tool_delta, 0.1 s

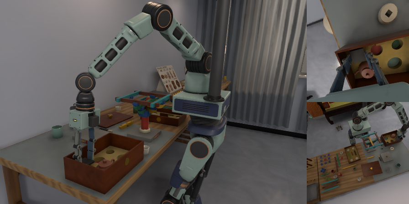R -243 404 710, -4 100 -8, 44 9 89, 49. Base. Camera 1273, 1 25 97, 100 -3 0

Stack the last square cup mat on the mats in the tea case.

R500497503500500500491 B500500500
